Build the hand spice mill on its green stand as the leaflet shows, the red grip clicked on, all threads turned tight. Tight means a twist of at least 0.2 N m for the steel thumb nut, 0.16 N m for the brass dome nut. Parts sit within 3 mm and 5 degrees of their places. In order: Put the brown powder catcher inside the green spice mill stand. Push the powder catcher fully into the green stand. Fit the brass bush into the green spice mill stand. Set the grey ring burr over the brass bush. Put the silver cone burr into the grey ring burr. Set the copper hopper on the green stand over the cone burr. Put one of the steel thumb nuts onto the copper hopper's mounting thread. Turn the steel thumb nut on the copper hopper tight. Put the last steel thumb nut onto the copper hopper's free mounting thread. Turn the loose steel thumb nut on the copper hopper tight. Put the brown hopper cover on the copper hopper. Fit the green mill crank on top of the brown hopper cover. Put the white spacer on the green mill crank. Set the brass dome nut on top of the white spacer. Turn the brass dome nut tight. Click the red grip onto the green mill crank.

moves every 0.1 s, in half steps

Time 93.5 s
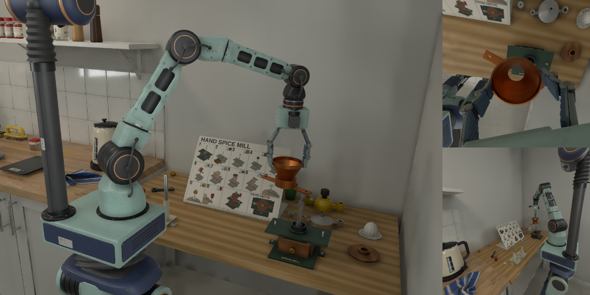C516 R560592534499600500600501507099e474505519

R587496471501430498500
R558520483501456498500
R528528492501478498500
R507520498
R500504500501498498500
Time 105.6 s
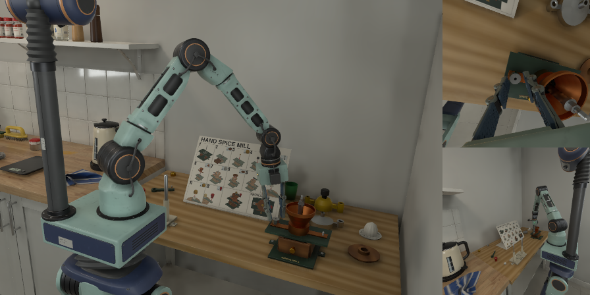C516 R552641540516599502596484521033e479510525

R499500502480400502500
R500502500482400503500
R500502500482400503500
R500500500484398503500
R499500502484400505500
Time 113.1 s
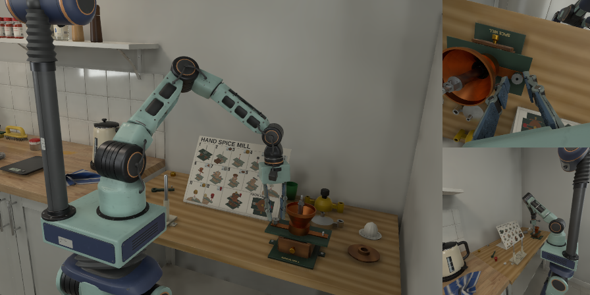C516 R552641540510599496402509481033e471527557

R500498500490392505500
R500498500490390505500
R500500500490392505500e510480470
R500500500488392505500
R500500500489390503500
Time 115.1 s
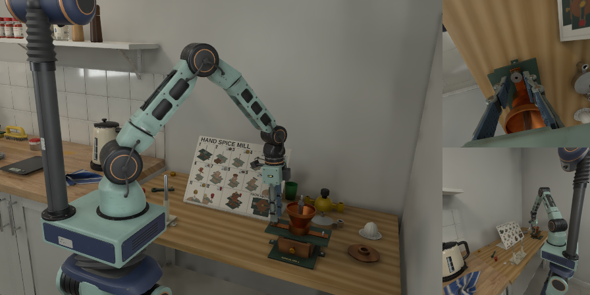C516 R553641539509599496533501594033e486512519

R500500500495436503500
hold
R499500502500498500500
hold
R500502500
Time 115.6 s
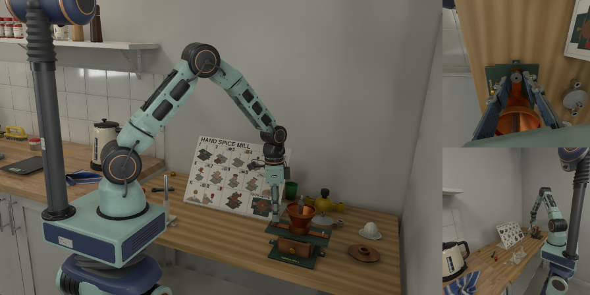C516 R553641539510599496515503599033e487512516

R501510498501500503500e507508504
R500520500504500506467e514514502
R501516503503500505500e513510498
R500506500
hold
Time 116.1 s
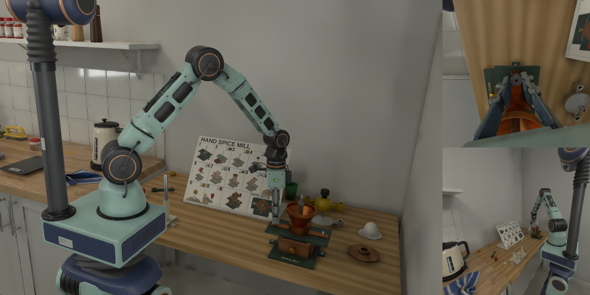C516 R553644539506600497515502599024e489514516

hold
hold
R500498500500508500500
R500500500503548499500
R498500499507588498500
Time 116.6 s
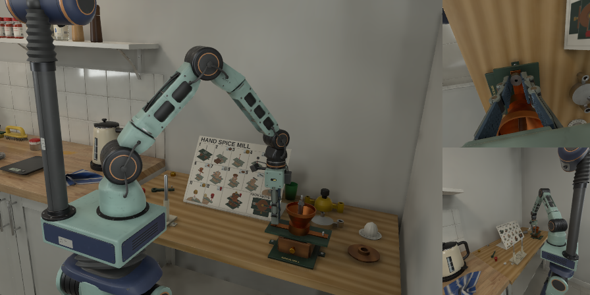C516 R553644539506600497531501595023e488515518

R500500500507606498500
R500500500507608498500
R500500500508610496500
R500500500510612495500
R500498500508612494500e482504536
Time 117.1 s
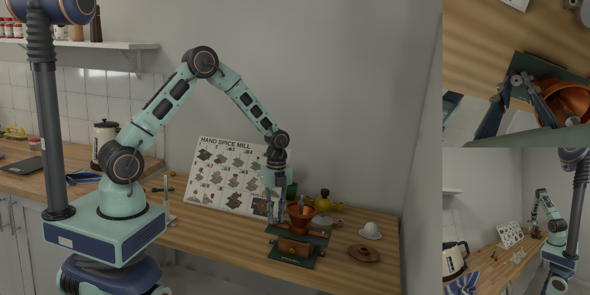C516 R553644539506600497597495523023e485515526

R500498500508608496500
R500498500506608496500
R500500500506608496500
R502500501508608496500
R502500501508610496500
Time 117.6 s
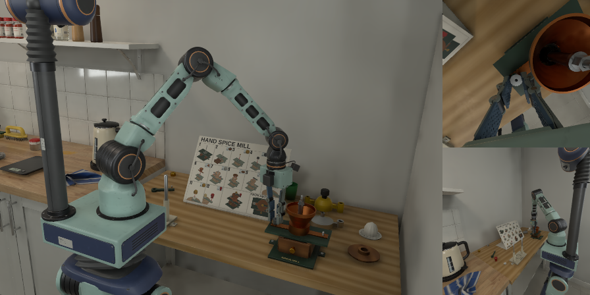C516 R552644540506600498560495420023e482518535

R502500501506608496500e482514543
R502500501506608496500
R503500499508610496500
R503500499508612496500
R503500499508612496500
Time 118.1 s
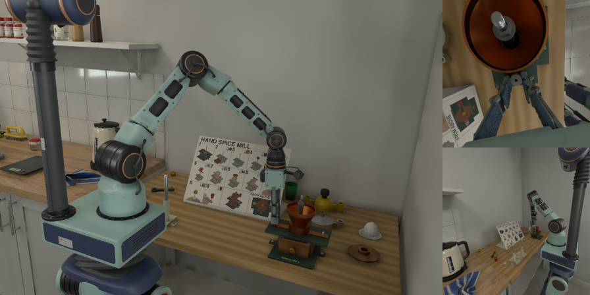C516 R552644540506600497462500407023e478522546

R503500499508610496500
R503500499508612496500e485526539
R501500498508610496500
R501500498506610496500
R501500498506612494500
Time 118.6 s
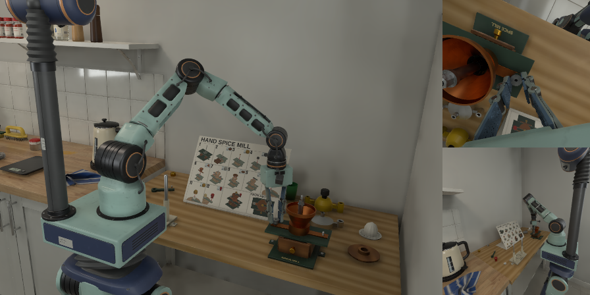C516 R552644540505600497401505487023e475529555

R501500498506612494500
R501500498508610494500e487532534
R501500498508610496500
R501502498506608496500
R501502498506610496500
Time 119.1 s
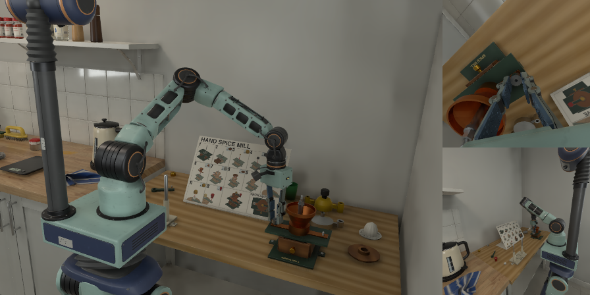C516 R553644540506600498439505579023e472537564

R501502498506610496500
R501502498505610497500e492536525
R501502498507602498500
R500502500505562497500
R500502500503524499500
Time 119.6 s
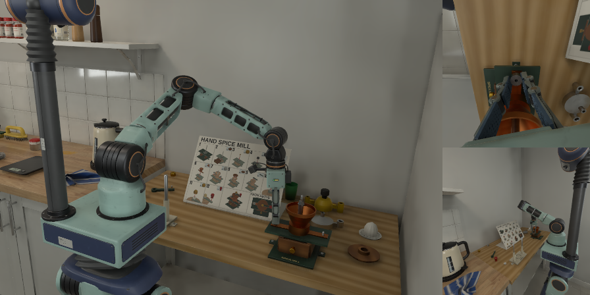C516 R552644540507600497515502599023e470544569

R500500500500504500500
hold
R500500500500500500510
hold
hold
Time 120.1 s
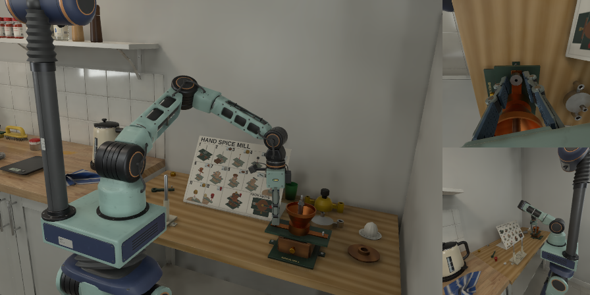C516 R553644540507600497516502599033e470544569

hold
hold
R498490499499500497500
R498480499497492495500
R498484499493454496500e485484499
R500496500489412501500e497480491
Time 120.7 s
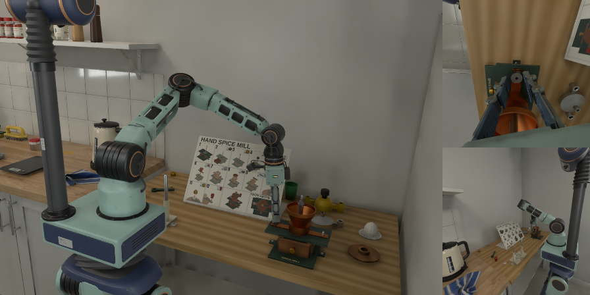C516 R552641540510599496501504600033e467542569

R501502503490394505500
R502500501490392505500
R500498500488390505500
R500500500488390505500e506470475
R500500500490390505500
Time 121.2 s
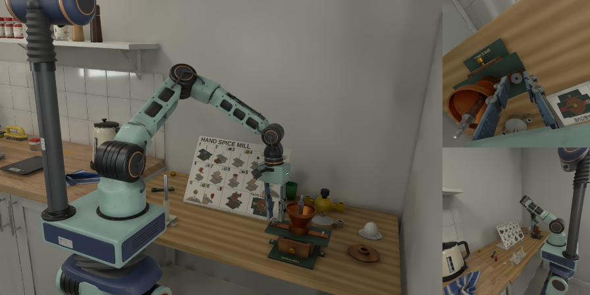C516 R552641540510599495415511552033e469533562

R501500498490388505500
R500500500491392503500e509470471
R500500500491392503500
R500500500488390505500
R500500500488390505500
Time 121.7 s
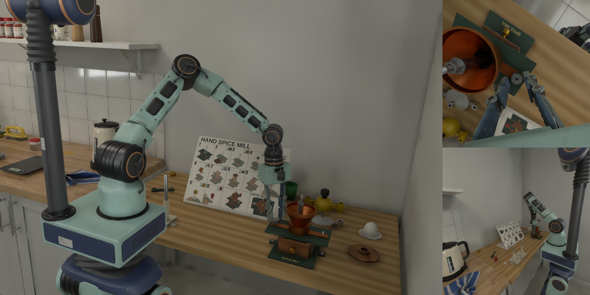C516 R552642540510599496413506452033e472525553

R500500500490390505500
R500498500490390505500
R500498500491392503500e510482468
R500500500491390503500
R498500499488392505500
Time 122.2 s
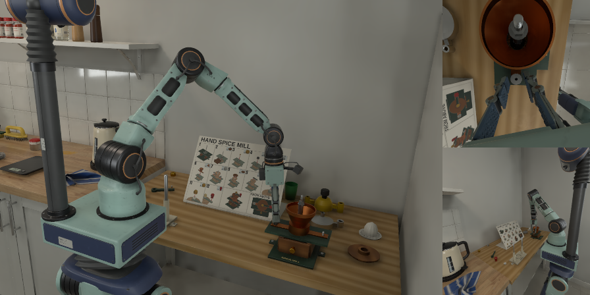C516 R552642540510599496498496400033e476519543

R500500500488390505500
R500500500488390505500
R500500500491392503500
R500500500490392505500
R501500498490392505500
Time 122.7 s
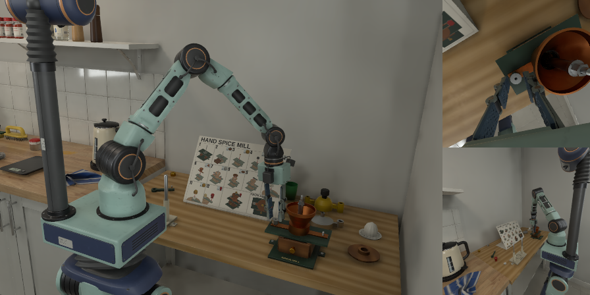C516 R552642540510599496579490440033e480515533

R500500500491390503500
R500500500491392503500e511492474
R500500500488392505500
R499500502488392505500
R500500500489390503500
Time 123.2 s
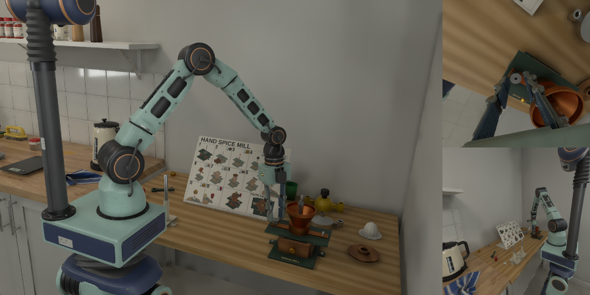C516 R553642540509599496587494549033e483513525

R501500498491392503500
R500500500490390505500
R500500500491396503500
R500500500495436503500
R500498500497478501500
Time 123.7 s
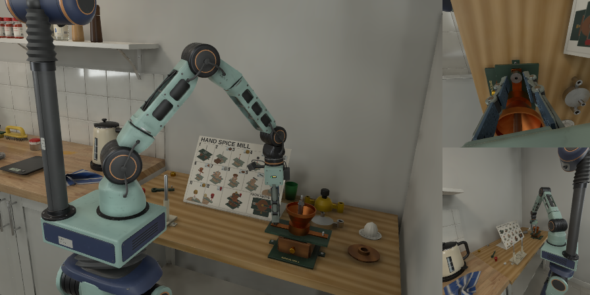C516 R553642539510599496517502599033e487512517

R500500500
hold
R500502500
R500512500503500503500
R500520500504500506467
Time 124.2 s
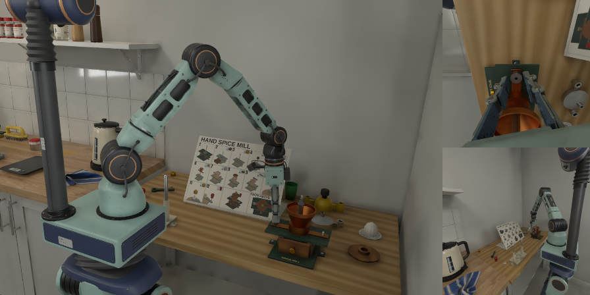C516 R552643539509600496515502599033e487513516

hold
R500504500
hold
hold
hold
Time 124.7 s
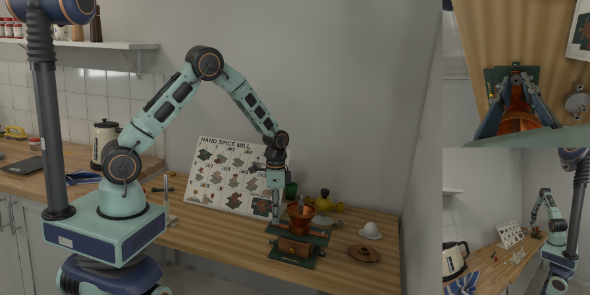C516 R553645539507600498515501599023e489514516

R498500499499508502500
R498500499502548501500
R498500499506590500500
R498500499507610498500
R500500500508612496500e483502539
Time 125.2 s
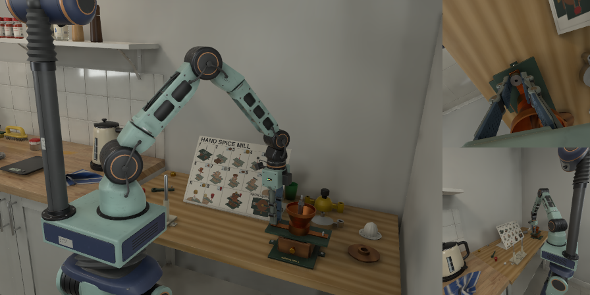C516 R553645539506600497566499575023e488515521

R500500500508612496500
R500500500508612496500
R500500500508614496500
R500500500508612494500
R500500500508612494500
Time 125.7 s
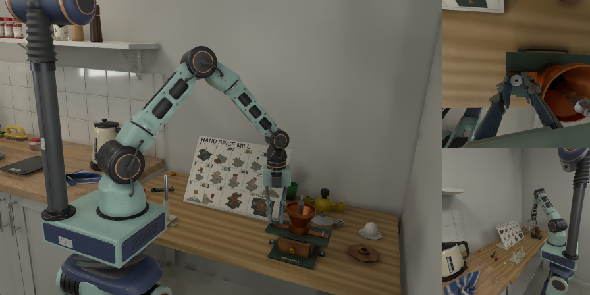C516 R552645539506600497597494478023e484516530

R500498500508610496500e481510540
R500498500508612496500
R500498500506610496500
R502498501506614496500
R502498501507612498500
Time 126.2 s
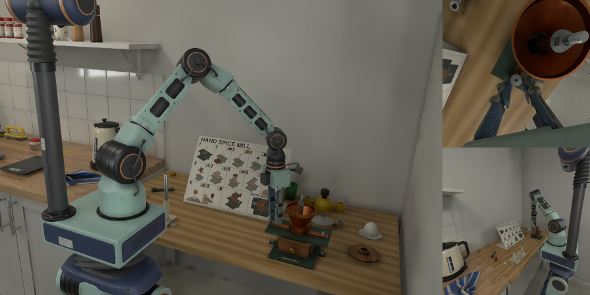C516 R552645540506600497528496404023e479519541

R502498501508612496500
R503500499508610496500
R503500499508612496500
R501500498508612496500e485524539
R501500498508614496500
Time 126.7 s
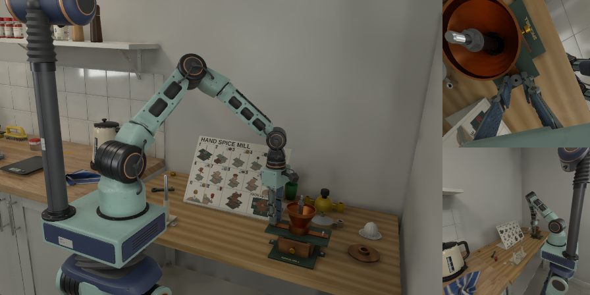C516 R552644540506600497438501422023e476525551

R501500498508612496500
R501500498508610494500
R501500498506612494500
R501500498506612496500e484532537
R501500498506614496500
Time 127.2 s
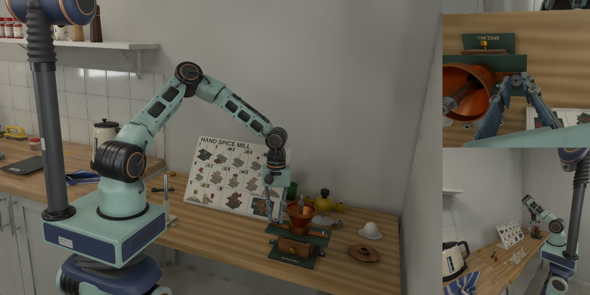C516 R552644540506600498404506526023e473533560

R501500498506614496500
R501500498506608496500
R501500498506590496500
R501500498505572497500e491524520
R500500500503568497500
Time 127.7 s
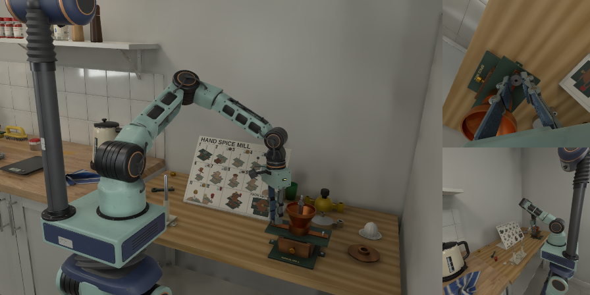C516 R553644540506600498463504593023e471540566

R500500500503566499500
R498500499504564499500
R498500499504562499500
R498500499501540498500
hold
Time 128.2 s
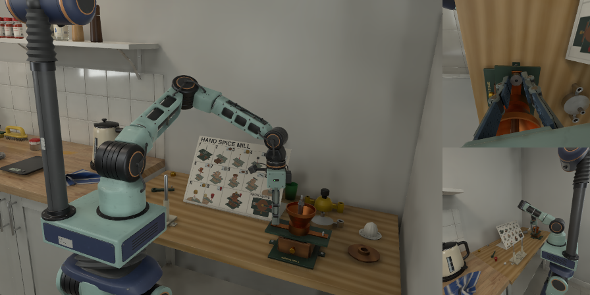C516 R552644540506600498514502599025e470544569

hold
hold
R500500500500502500510
R500500500500500500508
R500500500500500500500
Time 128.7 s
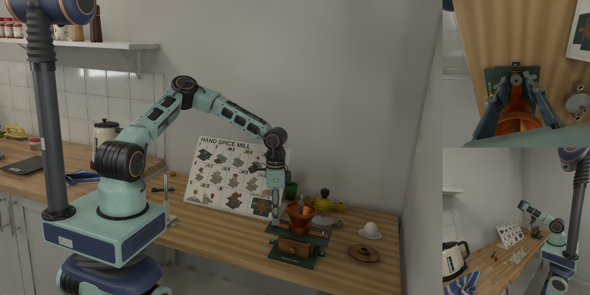C516 R552644540507600497515502599033e470544569

hold
hold
hold
R500476500
R500448500
R500428500e486474491
